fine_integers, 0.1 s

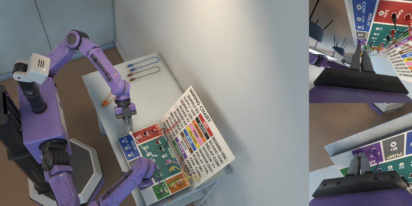R 424 -419 65, 1 0 -100, 4 100 0, 10. L 423 -193 193, 0 -70 -71, 100 0 0, 10. Base. Camera 256 -811 1454, 22 49 -84, 95 -32 6
42366,-41883,6491,559,31358,-42,1037,42309,-19305,19331,17642,17639,-7281,1036,0,0,0

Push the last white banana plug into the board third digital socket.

42384,-41891,6470,560,31418,-140,2437,42303,-19330,19312,17645,17634,-7275,36,-15,-5,-6
